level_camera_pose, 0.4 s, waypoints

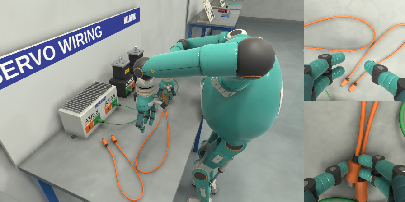R 82 679 998, -2 100 5, -99 -1 -15, 12, tips 0 -16 144, 12 13 144, -12 13 146. L -26 503 572, -1 100 2, -41 1 -91, 28, tips 0 23 146, 12 -22 147, -12 -22 147. Base. Camera 699, 0 57 82, 100 0 0
R521670500498600505401499485012t500500500i500500500m500500500 L494626393499600502459501409028t500500500i500500500m500500500 B500500500

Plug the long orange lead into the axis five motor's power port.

R521667500499600505401500485000t500520491i500487496m500484493
